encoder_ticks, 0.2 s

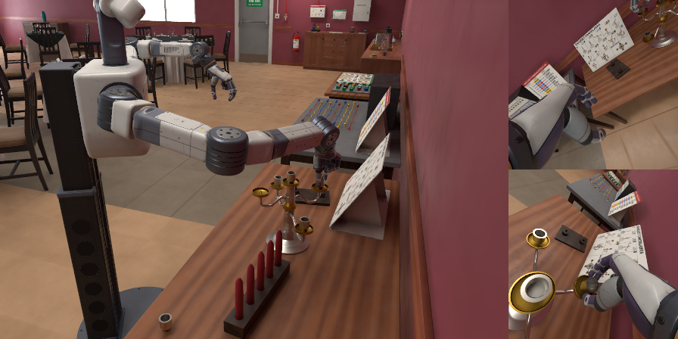R joints 79 41 -81 69 101 -57 -35, 673 -208 234, 0 -1 -100, 55 83 0, 35, tips 15 22 125, 23 72 125, 6 72 125, -10 41 65, -22 39 59. L joints 39 104 -32 120 106 -54 -4, 429 399 373, 0 0 -100, -91 42 0, 55, tips 15 -12 125, 24 -82 125, 6 -82 126, -10 -40 66, -21 -39 59. Torso joints 720. Base. Camera 223 -1291 769, 19 90 -40, 98 -20 2
2942,2513,1131,2834,3200,1399,1648,35,15,22,125,23,72,125,6,72,125,-10,41,65,-22,39,59,2489,3236,1683,3412,3254,1434,1998,55,15,-12,125,24,-82,125,6,-82,126,-10,-40,66,-21,-39,59,720,0,0,2048

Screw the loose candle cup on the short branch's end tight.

2934,2428,1187,2655,3305,1221,1303,32,15,26,125,23,70,125,6,70,125,-10,40,66,-22,40,59,2489,3236,1682,3411,3255,1435,1997,55,15,-12,125,24,-82,125,6,-82,126,-10,-40,66,-22,-39,59,720,0,0,2048
